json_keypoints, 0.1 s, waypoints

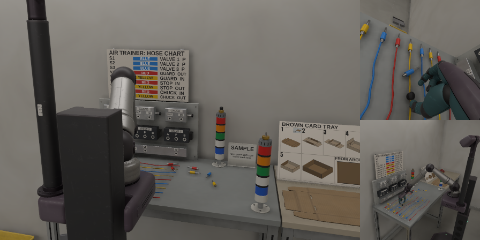R 604 264 42, -1 0 -100, 41 91 0, 21, tips 15 22 124, 15 72 125, 6 44 74, -10 40 66, -22 39 60. Base. Camera -801 -381 641, 95 20 -24, 21 -98 1
{"arm": {"points": [605.1, 263.6, 162.2, 595.8, 244.8, 42.3, 612.7, 282.4, 42.2], "thumb": [15.1, 21.7, 124.5], "index": [14.7, 72.2, 125.3], "middle": [6.5, 43.7, 74.5], "ring": [-9.9, 40.2, 66.4], "little": [-21.5, 38.9, 60.1]}, "base": [0.0, 0.0, 0.000]}

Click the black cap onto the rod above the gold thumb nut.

{"arm": {"points": [605.3, 262.5, 140.2, 597.5, 246.4, 20.3, 612.0, 278.6, 20.2], "thumb": [15.2, 25.7, 124.5], "index": [14.8, 67.8, 125.3], "middle": [6.2, 43.7, 73.7], "ring": [-10.0, 40.1, 65.7], "little": [-20.9, 38.8, 59.0]}, "base": [-0.1, -0.1, 0.000]}
